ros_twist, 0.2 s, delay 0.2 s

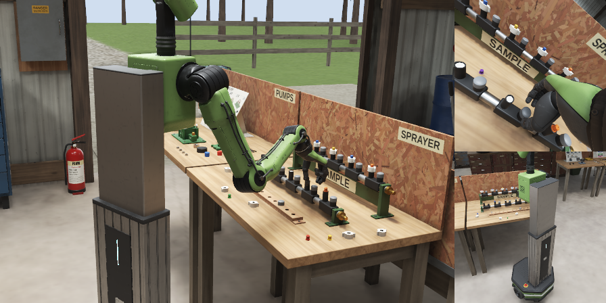R 543 -281 109, 0 0 -100, 91 -42 0, 33, tips 15 23 124, 24 71 125, 6 71 125, -10 40 66. Base. Camera -1108 -1279 743, 73 63 -27, 66 -75 2

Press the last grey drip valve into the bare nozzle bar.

twist: {linear: {x: -0.163, y: 0.120, z: -0.052}, angular: {x: 0.00, y: -0.01, z: 0.38}}
gripper: {position: 0.033}
thumb: {thumb_x: 0.000, thumb_y: 0.000, thumb_z: 0.000}
index: {index_x: 0.000, index_y: 0.000, index_z: 0.000}
middle: {middle_x: 0.000, middle_y: 0.000, middle_z: 0.000}
ring: {ring_x: 0.000, ring_y: 0.000, ring_z: 0.000}
cmd_vel: {linear: {x: 0.000, y: 0.000}, angular: {z: 0.00}}
